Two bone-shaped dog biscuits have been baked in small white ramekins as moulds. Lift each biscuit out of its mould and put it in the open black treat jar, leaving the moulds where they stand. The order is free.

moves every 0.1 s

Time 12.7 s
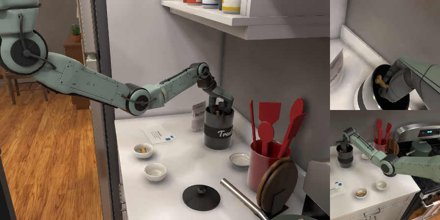C523 R561645563500600500595500532009t520537649i521576650m508554576r486552568e470595493

R499542500
R500539500
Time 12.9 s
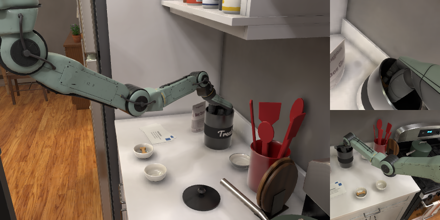C523 R561652564499600500595501532008t520538649i521576650m508554576r486552568e470595492

R500530500
R500519500t502514496i502486496
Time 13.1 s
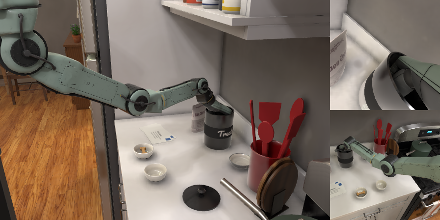C523 R561659564500600500595500532008t520538649i521576650m508554576r486552568e470595493

R500510500t501505499i501495499
Rt500499500i500501500
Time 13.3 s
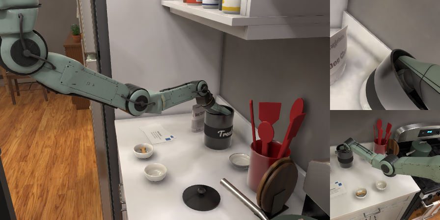C523 R561662564500600500595500532009t520537649i521577650m508554576r486552568e470595493

hold
hold
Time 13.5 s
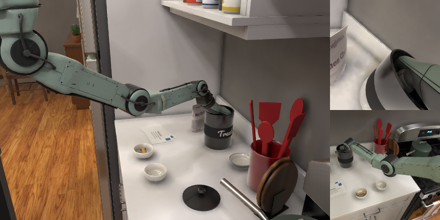C523 R561662564500600500595500532011t519535649i521578650m508554576r486552568e470595493

Rt500499500i500500499
Rt500497500i499502500
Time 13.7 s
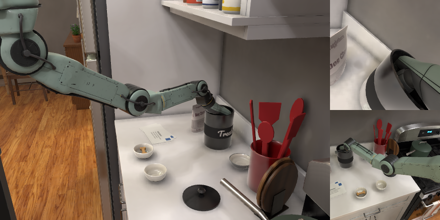C523 R561662564500600500595500532012t519535649i521578650m508554576r486552568e470595493

Rt500496500i499504500
hold
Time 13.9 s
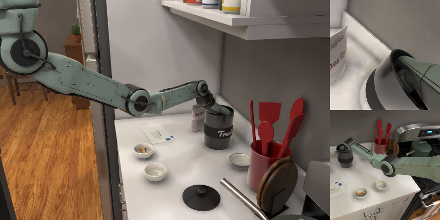C523 R561662564500600500595500532016t519532649i520581650m508554576r486552568e470595493

Rt500499500i500501500
Ri500499500
Ri501499500
hold
Ri500499500m500500501r500499501
hold
R500499500
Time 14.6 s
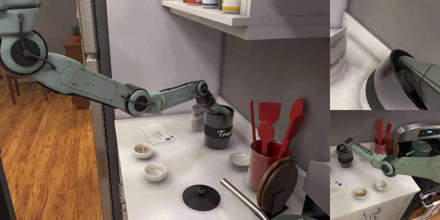C523 R561662564500600500595500532016t519532649i520580650m508554576r487551568e470595493

R500492500t500499500i500501500m500499506r500498505
R500483500m500500507r500499506
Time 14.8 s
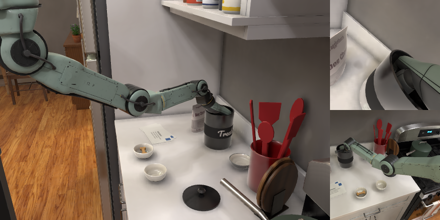C523 R561661564500600500595500532016t519532649i520580650m508554577r487551569e470595492

R500470500m500500503r500499503
R500459499m500500503r500499503
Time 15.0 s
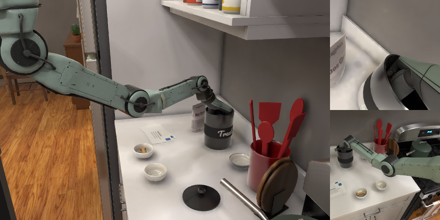C523 R561654564501600501595499532017t519531649i520581650m508553582r487550573e469596492

R501451499
R500448499t500502499m499499508r500499506
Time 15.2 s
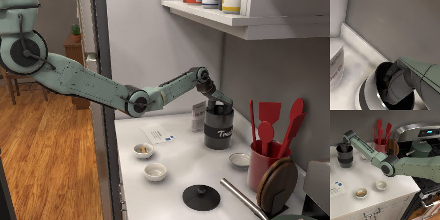C523 R561644564501600501595499532017t519531649i520581650m508553583r487549575e469596492

R497446498501500500500t501505499i500498500m499500506
R492450495503499500500t501508498i501494499m500500501r500500501
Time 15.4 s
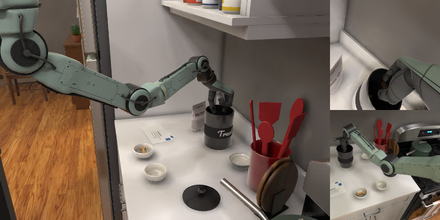C523 R561632563501600502595498532015t519533648i521581650m508552588r487548579e470595493

R487465491505499498500t500499500i499501500m500500501r500500501
R482481488507499497500t500497501i500501501
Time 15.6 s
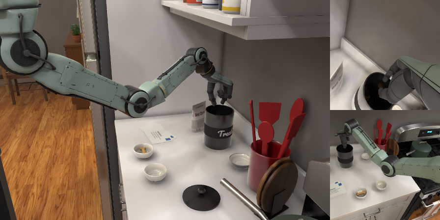C523 R558624562503600506595495532009t520537648i521578649m508552588r487548578e469598491

R479490487509499497500i499502501m500500502
R477493485510499496500
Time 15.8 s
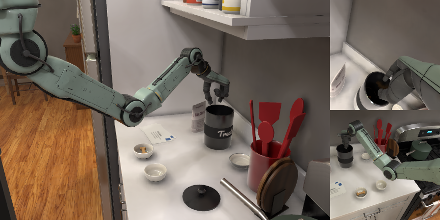C523 R554621559506599513594490532015t520533649i521581650m508552589r487548579e465605487

R474497483511499495500
R471500482512499495500
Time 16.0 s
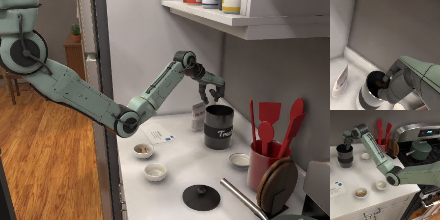C523 R548620556510597521593483532015t520532649i520580650m508552589r487548580e459613481

R468500480514499494500
R465501478515499494500
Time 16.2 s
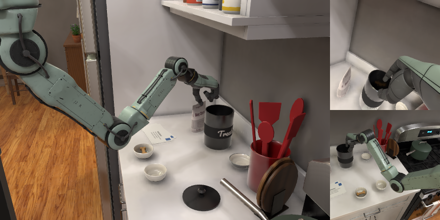C523 R542620552515594531592475530015t520532649i520580650m508552589r487548580e452622475

R464503477515499494500
R463504477515499495500
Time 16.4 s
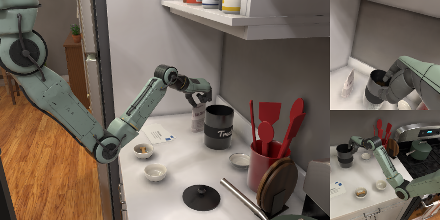C523 R536620549518590539591469528015t520532649i520580650m508552589r487548580e443629466

R461508477514500496500
R459513476512500498500
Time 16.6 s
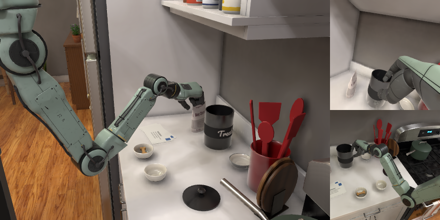C523 R528620544522584549589463525015t520532649i520580650m508552589r487548580e433635458

R458517476510500500500
R458521476507501503500
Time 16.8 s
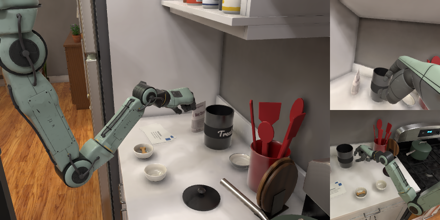C523 R517624538523579557589459521015t520532649i520580650m508552589r487548580e422639449

R458526477505502505500
R460529478503502507500
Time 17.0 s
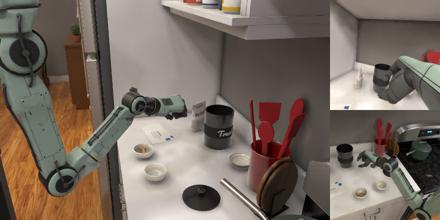C523 R510628534522578559590461518015t520532649i520580650m508552589r487548580e412641441

R462532479500502509500
R464534481498502511500
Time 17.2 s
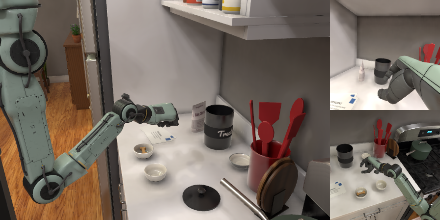C523 R499636528517578560593467516015t520532649i520580650m508552589r487548580e404641434

R466535483497502512500
R470533484496502512500
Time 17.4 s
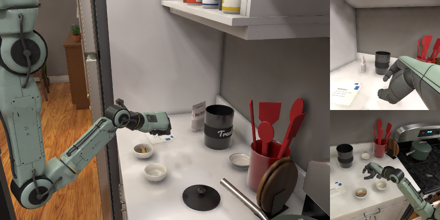C523 R491644524512580558596476514015t520532649i520580650m508552589r487548580e398641429

R475528487495502510500
R483520491496501508500
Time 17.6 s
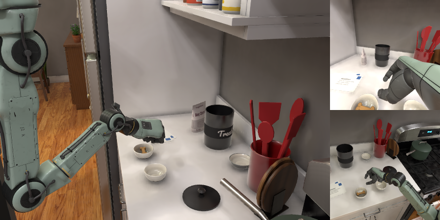C523 R485650521506583555598484513015t520532649i520580650m508552589r487548580e395640425

R490512495497501505500
R496506498
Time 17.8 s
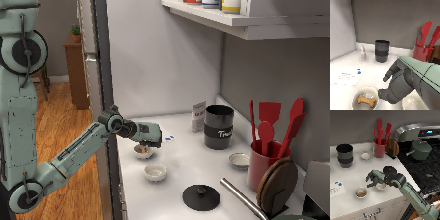C523 R482653519503584554598488513015t520532649i520580650m508552589r487548580e394640424

hold
hold
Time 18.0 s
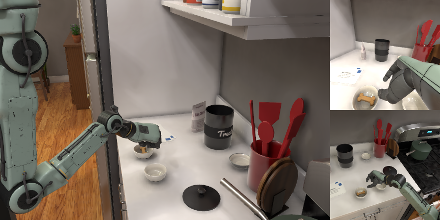C523 R482654519503585553599488513015t520532649i520580650m508552589r487548580e394640424

hold
hold
R498503504500499502500
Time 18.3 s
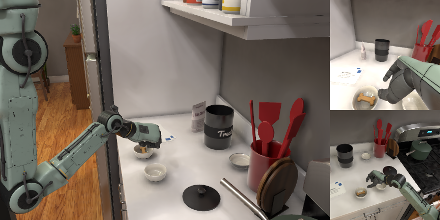C523 R482654519503585553599488513015t520532649i520580650m508552589r487548580e394640424

R495507510500497503500
R491513517500496505500
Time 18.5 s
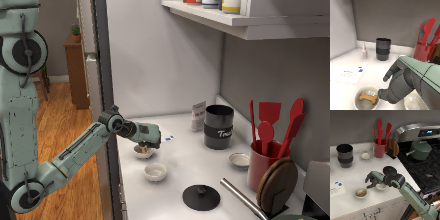C523 R481654521501585553599490514015t520532649i520580650m508552589r487548580e395640425

R488516521501495506500
R489517519501496506500
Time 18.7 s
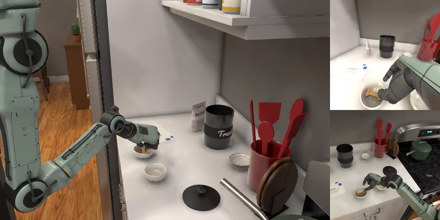C523 R479658525496585553598494517015t520532649i520580650m508552589r487548580e397640426

R492515514500497504500
R494515511500498503500
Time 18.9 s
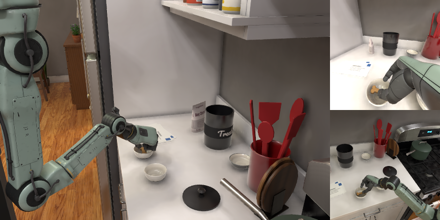C523 R476662529490584553598498520015t520532649i520580650m508552589r487548580e398640427

R496515508500499502500
R498515505
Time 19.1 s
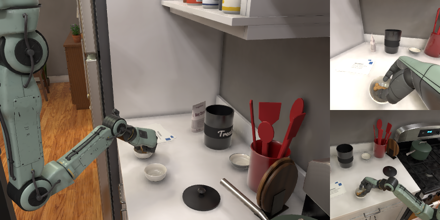C523 R475666531488584553598500521015t520532649i520580650m508552589r487548580e399640427

R499514504t500503500i501497500
R499510503t500506500i501493500
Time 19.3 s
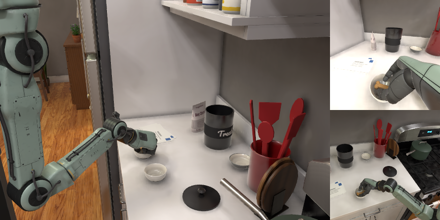C523 R475669532488584553598500521014t520533649i520579650m508552589r487548580e399640427

R499506501t500506500
R500504500t500504499i500496499
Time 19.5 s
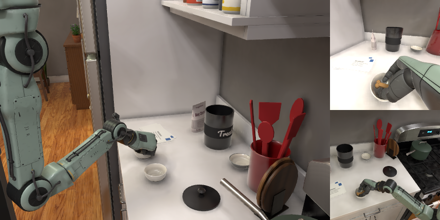C523 R475670533488584553598500521010t520535649i521577651m508552589r487548580e399640427

Rt500510497i501490496m500500497r500500498
Rt500517495i502483494m500500496r500500496
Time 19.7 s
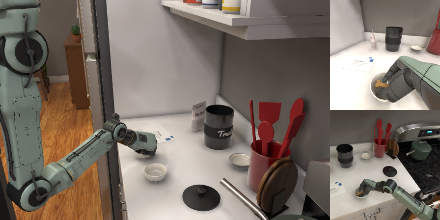C523 R475670533488584553598500521009t521536649i521576650m508552589r487548579e399640427

Rt500519494i503482494
Ri503482494m500500496r500500496
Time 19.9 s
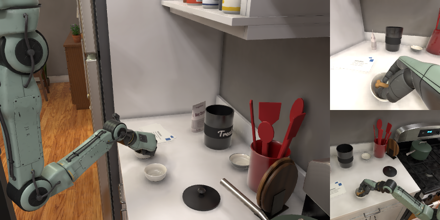C523 R475670533488584553598500521008t520537649i521575650m508552586r487548576e399640427

R500501500m500500496r500500497
R500500500m500500496r500500497
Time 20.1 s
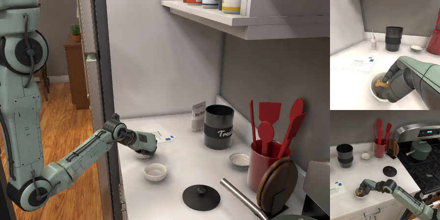C523 R475670533488584553598500521008t520537648i521576650m508553583r487548574e399640427

R500494500m500500496r500501497
R501486500
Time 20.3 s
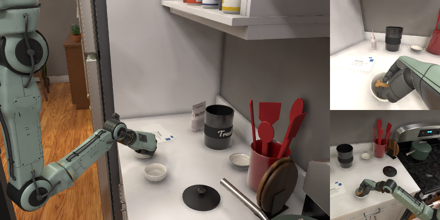C523 R475669533488584553598500521008t519537648i521576650m508553581r487549572e399640427

R504473501501499498500t501512497i502487497m500500496r500501497
R507463502502499496500t501507498i501492498r500501497
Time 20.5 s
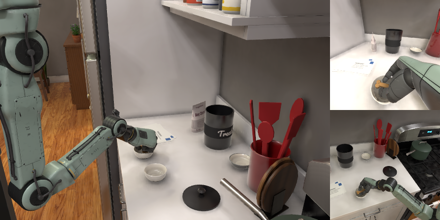C523 R475664533489584554598499522008t519537648i521576650m508553579r487549571e399641428

R516460505504500492500m500501497r500501497
R524461508506500488500r500501498
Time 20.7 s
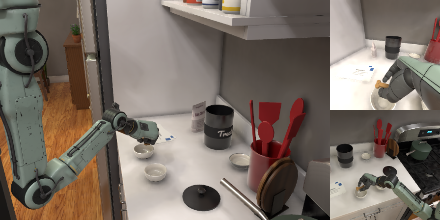C523 R479655534494583556597493522009t519536648i521576650m508553577r487550568e401641430

R529461510507500486500r500502499
R530462510507500486500t501510498i501491498
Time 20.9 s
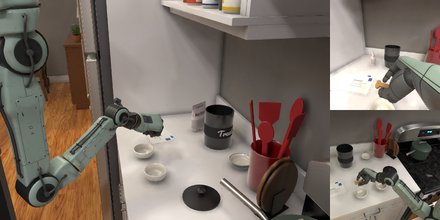C523 R485646536502580560596481521010t519536648i521576650m508554576r487551568e403641433

R531464510506500486500t502512497i502489497
R533466510504501487500t502514496i502487496
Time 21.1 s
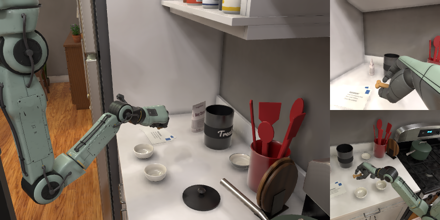C523 R491640538508577563594473521010t519536648i521576650m508554576r487552567e406641436

R537470513501501488500t502515496i503484495
R540475515498501490500t502517495i503483494
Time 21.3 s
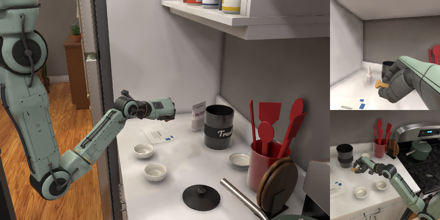C523 R499632541516575565591464520009t520537648i521576650m508554576r487552567e411641441

R543480516495502492500t502518495i503481494
R544483518492503493500
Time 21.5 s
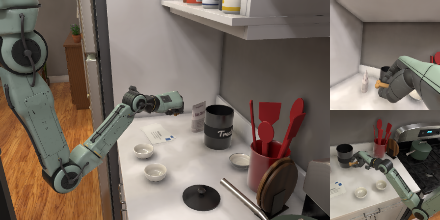C523 R511626545523576561588457520009t520537648i522575650m508554576r487552567e419640448

R545486518489503495500i502482494
R546489518488503496500
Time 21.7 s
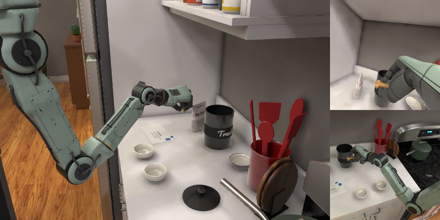C523 R521623549527579555587455522009t520536648i521575650m508554576r487552567e427637456

R547492519487504497500
R547495520485504498500
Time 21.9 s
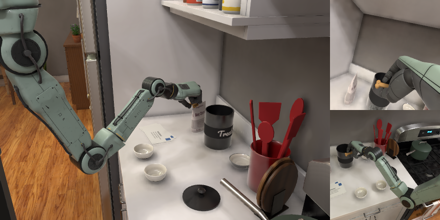C523 R532622553530584546586456524009t520536648i521575650m508554576r487552567e436632464

R547497521484504499500
R546498520484504500500
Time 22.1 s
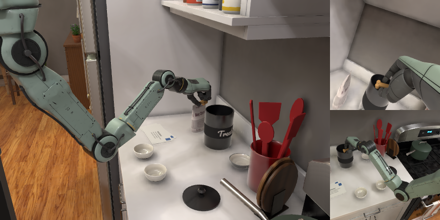C523 R542621557531588535587459527009t520536648i521575650m508554576r487552567e445626473

R543499519484504500500
R538500516486504500500
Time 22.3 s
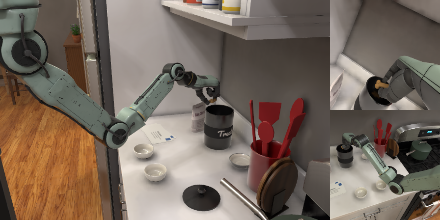C523 R552621561532592523588462530009t520536648i521575650m508554576r487552567e453618481

R527500512490503500500
R516501507493502499500
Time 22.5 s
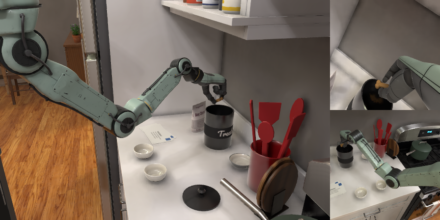C523 R559621563531594515589465531009t520536648i521575650m508554576r487552567e458611486

R507501503
hold
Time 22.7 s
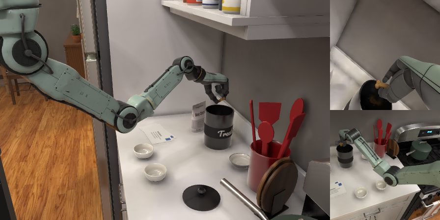C523 R561621564532594511589466531009t520536648i521575650m508554576r487552567e459609488

Rt502516495i502485495
Rt501510498i501490498m500501499
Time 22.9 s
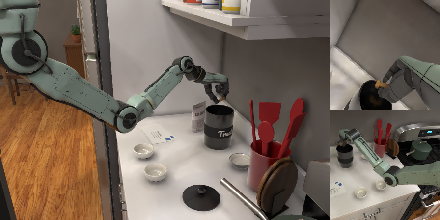C523 R561621564533594512589465531009t520536648i521575650m508554576r487552567e459609488

Rt501508498i501492498
hold
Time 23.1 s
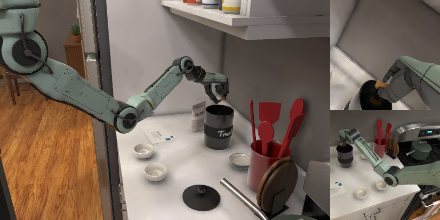C523 R561621564533594512589465531010t520536649i521576650m508554576r487552567e459609487

hold
R500502500499500503500
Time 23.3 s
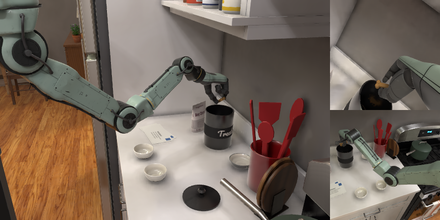C523 R561621564533594512589465531010t520536649i521576650m508555575r487552567e459609487

R501506500498500506500
R502510500497501509500t501510498
